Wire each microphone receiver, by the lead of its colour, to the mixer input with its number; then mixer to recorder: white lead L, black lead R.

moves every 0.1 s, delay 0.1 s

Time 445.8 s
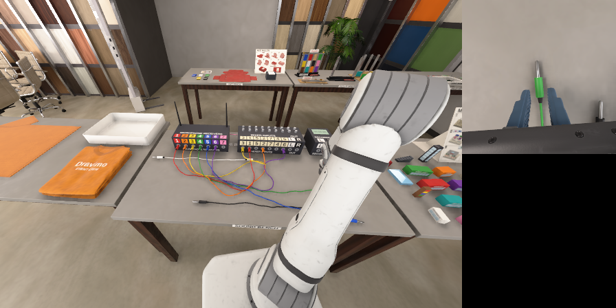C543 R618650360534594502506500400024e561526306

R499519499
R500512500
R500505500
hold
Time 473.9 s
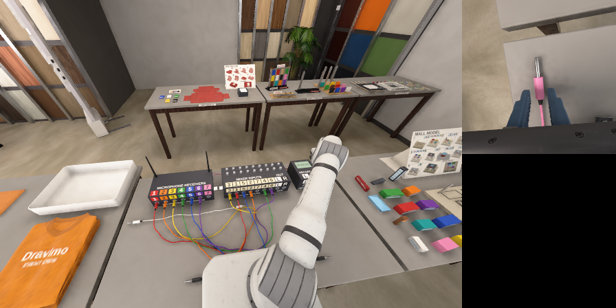C543 R642692433513596523510522403024e588594350

R500506501
R500504501
hold
hold
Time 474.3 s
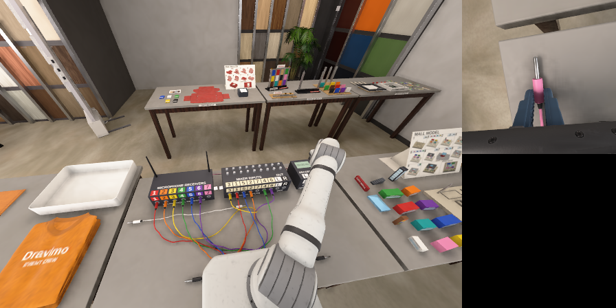C543 R642694433513596523510522403013e589597351

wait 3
R500503500
hold
hold
R500483497500500499500
R498463494499500498500
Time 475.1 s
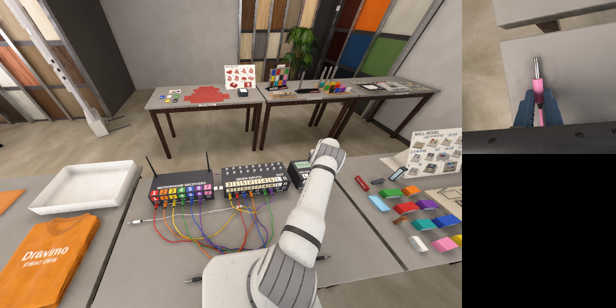C543 R643694434513596523510522403013e589597351

R494445493497501496500
R489444494494501494500
R487444497494500492500
R485444498495498492500
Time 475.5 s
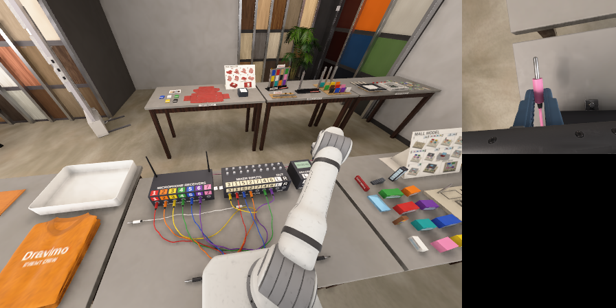C543 R640675431519596520511518402013e584581349

R483444497497496491500
R481445497498494490500
R479446498500492490500
R478446499501491490500
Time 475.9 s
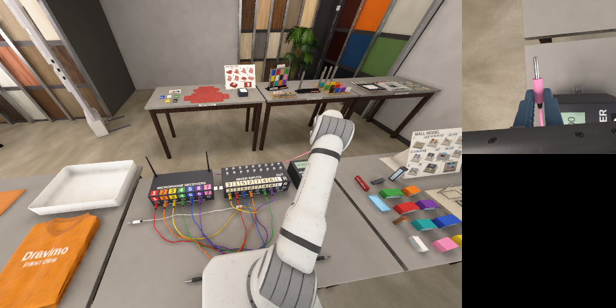C543 R633652430531594517518511402013e574563344

R478446499502491490500
R477447499502491490500
R477447499502491490500
R477446499503491490500
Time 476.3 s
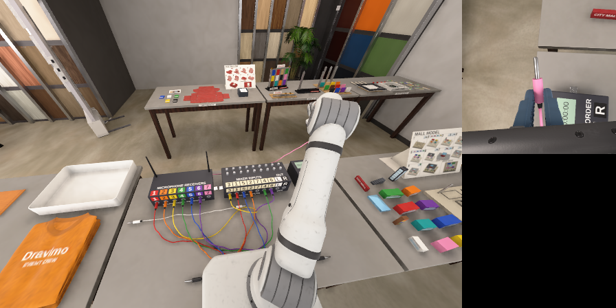C543 R623629429541588524532510406013e564547336

R478446499504491490500
R477446499504491490500
R477446499504491490500
R476446500504491490500
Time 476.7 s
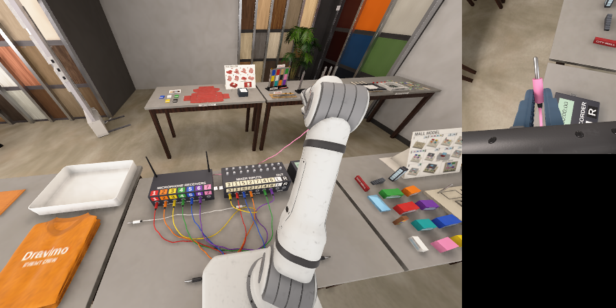C543 R614607429550579534546509412013e554535325

R477446500505491491500
R477446500506490491500
R476446500506490491500
R476445500506491491500
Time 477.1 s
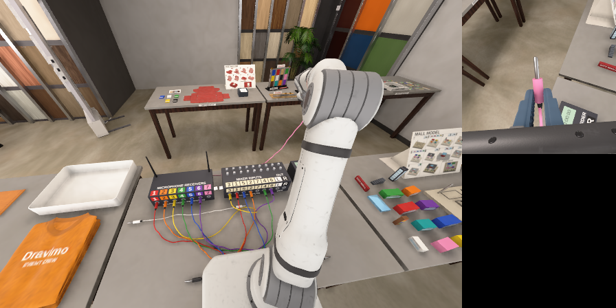C543 R603584429555569547559508419013e547527314

R475446500506491491500
R476446500507490492500
R475445500507490492500
R476445499507491492500
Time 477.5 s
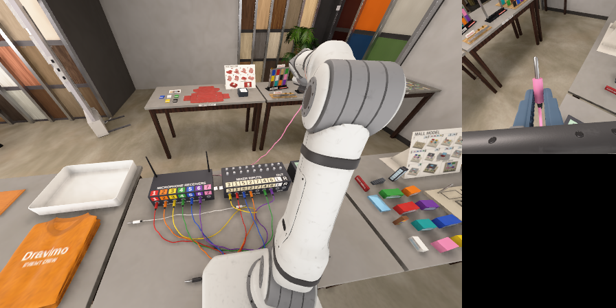C543 R593561429556557560570506429013e541521303

R475446500508490493500
R475445500508490493500
R475445499508490493500
R474445500509490493500
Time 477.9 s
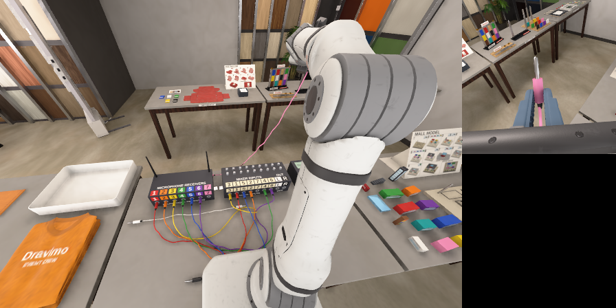C543 R582538428552543574580505440013e538518294

R474445500509490494500
R474446499509490494500
R474445499510490495500
R473445499510490495500
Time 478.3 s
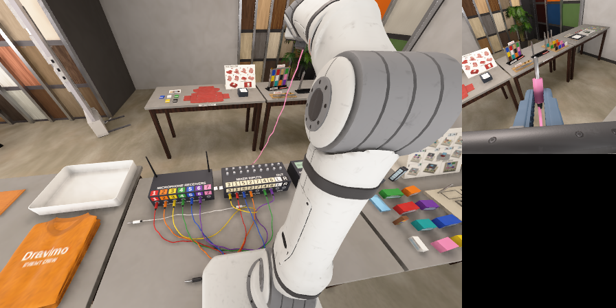C543 R571514428544529585588504453013e536517288

R473445499510490495500
R474445499510490495500
R474445499510490496500
R473445499510490496500
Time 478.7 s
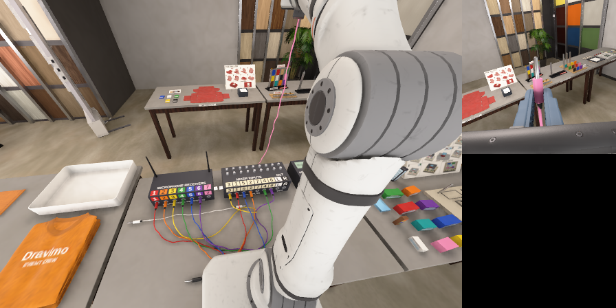C543 R560491427533513594594503467013e536517286

R473445498511490496500
R473445498511490497500
R473445498511489498500
R473445498511489498500
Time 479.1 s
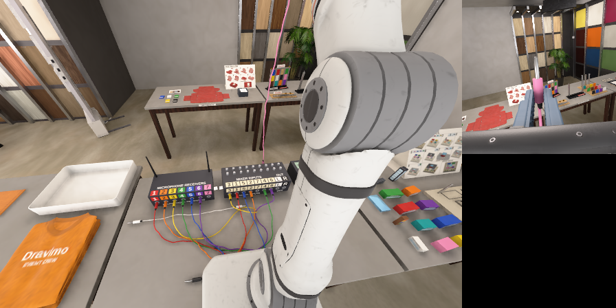C543 R549468426519498598598502481013e535517290

R477444496511491498500
R485446491511493498500
R509460483509498498500
R534475476506505499500
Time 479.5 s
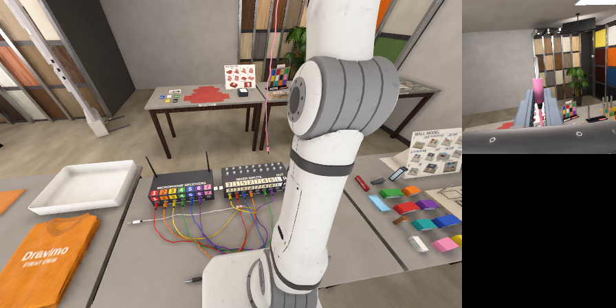C543 R539445424506482598600500494013e535520301

R550486471503509500500
R554495471501511500500
R554500473500512500500
R555501473499513500500
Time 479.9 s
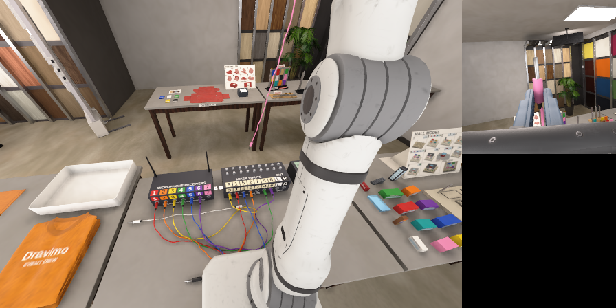C543 R556438414515477596599500484013e538518294

R556500472500513501500
R556500473500512501500
R555500473500512500500
R555500472500512500500
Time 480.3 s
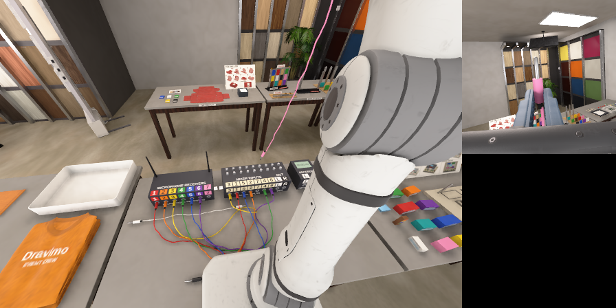C543 R579438402532477592595500467013e540517286

R555500472500512500500
R552500474500512500500
R533500484500508500500
R512500494
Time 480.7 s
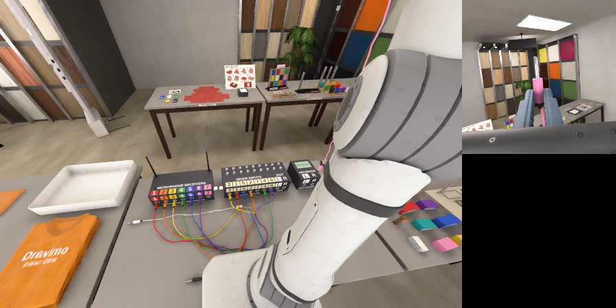C543 R602438391546477585588500452013e542516283

hold
hold
hold
hold
